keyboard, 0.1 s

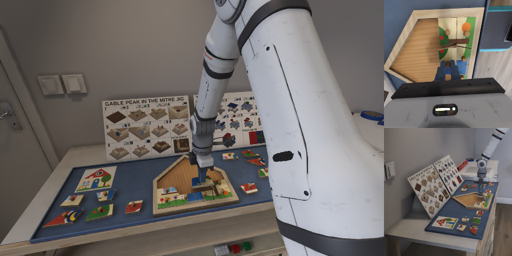R 33 475 507, 1 100 0, 24 0 -97, 11. Camera 548, 0 47 89, 100 1 0

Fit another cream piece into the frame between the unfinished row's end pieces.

> f7 x11
